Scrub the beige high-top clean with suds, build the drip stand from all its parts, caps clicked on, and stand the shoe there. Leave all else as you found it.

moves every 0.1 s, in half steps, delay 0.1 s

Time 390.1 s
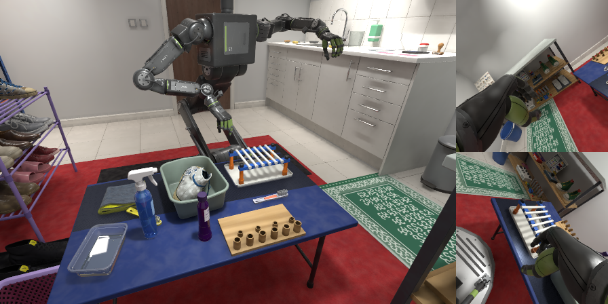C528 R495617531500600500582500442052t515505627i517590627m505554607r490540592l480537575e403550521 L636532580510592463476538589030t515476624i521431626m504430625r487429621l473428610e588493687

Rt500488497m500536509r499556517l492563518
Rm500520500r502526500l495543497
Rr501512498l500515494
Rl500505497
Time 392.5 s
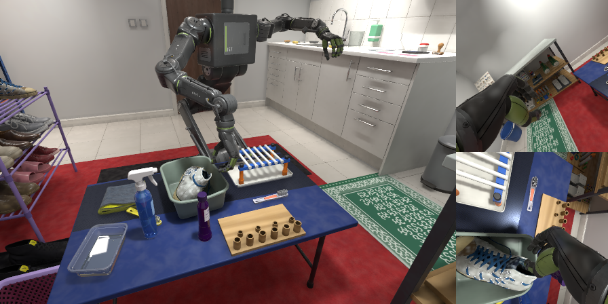C528 R489609431440580498579558483021t514529624i521565625m504565625r488565622l472568609e444537484 L636532580510593463476538589030t515476624i521431626m504430625r487429621l473428610e587493687

R482520497
R486514503
hold
hold
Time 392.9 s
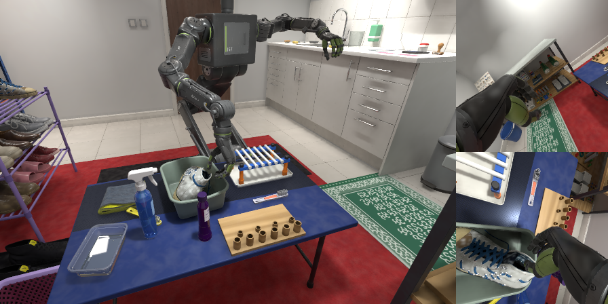C528 R486612429440580497579559484022t514528624i521565625m504565625r488565622l472568609e444538484 L636532580510592463476538589030t515476624i521431626m504430625r487429621l473428610e587493687

R498522500494502504500
R492544496490504508500
R482550497492502506500
R472542499
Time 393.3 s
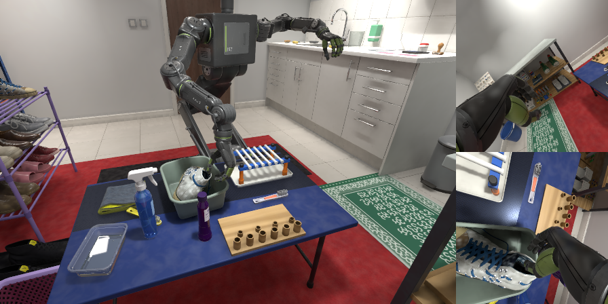C528 R486618428436577495576562480022t514528624i521565625m504565625r488565622l472568609e447540486 L636532580510592463476538589030t515476624i521431626m504430625r487429621l473428610e587493687

R470534501
R474528501500500500500
R480522501
R486516503
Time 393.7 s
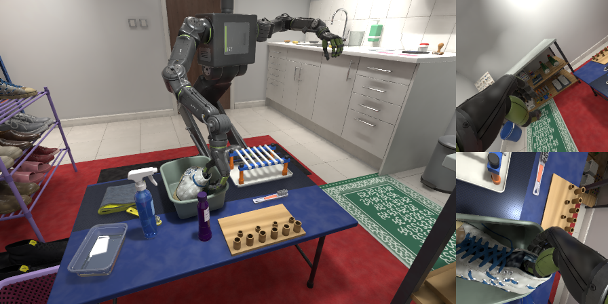C528 R480625428436577494576562480022t514528624i521565625m504565625r488565622l472568609e447543487 L636532580510592463476538589030t515476624i521431626m504430625r487429621l473428610e587493687

Rt501500501
R496502504
hold
hold
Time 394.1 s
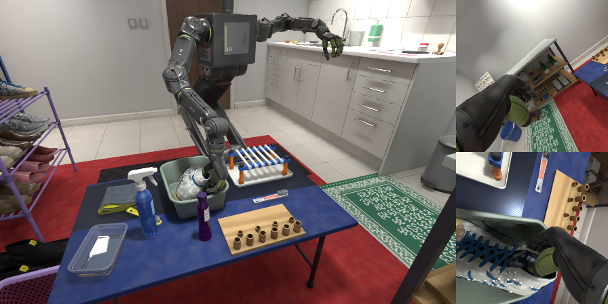C528 R479626428436577494576562480022t515528625i521565625m504565625r488565622l472568609e447543487 L636532580510592463476538589030t515476624i521431626m504430625r487429621l473428610e587493687

Rt500506500i500496500m500495500r500494500l500495500
hold
Rt500506500i500496500m500495500r500494500l500494500
Rt500505500i500496500m500495500r500494500l500494500
Rt500505500i500496500m500495500r500494500l500494500
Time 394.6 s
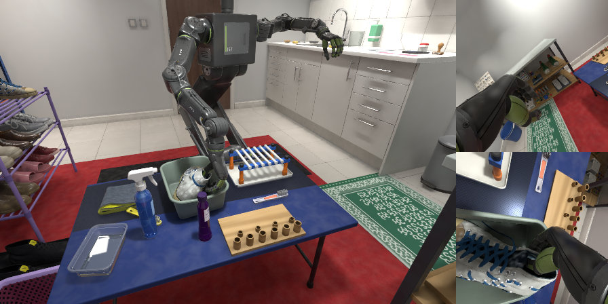C528 R479626428436577494576562480012t515534625i521561625m504561625r488560622l472563609e447543487 L636532580510593463476538589030t515476624i521431626m504430625r487429621l473428610e587493687

Ri500496500m500495500r500494499l500494500
Rt500500499i500496500m500495500r500495499l500494500
Ri500495500m500495500
Ri500495500
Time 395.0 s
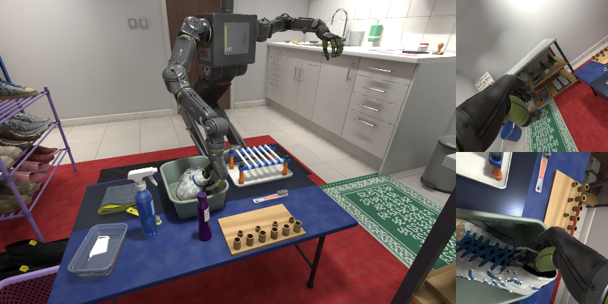C528 R479626428436577494576562480004t515536625i521556625m504554626r487552621l472554610e447543487 L636532580510592463476538589030t515476624i521431626m504430625r487429621l473428610e587493687

Ri500495500m500500499
Rt501513496i500496498m500497498r500497500l500497500
Rt502524491i499491495m501494497
Rt503532486i499487493m501491496r501496498
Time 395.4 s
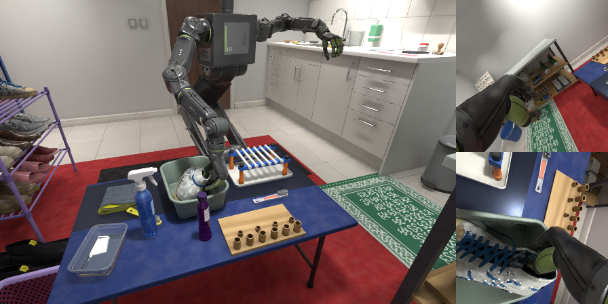C528 R479627428436577494576562480001t515536624i521552626m504552625r487551621l472552610e447543487 L636532580510593463476538589030t515476624i521431626m504430625r487429621l473428610e587493687

Rt503530486r501495498
hold
R498498502m500491495r501495498
R498488502500500498500r501494497e512490493
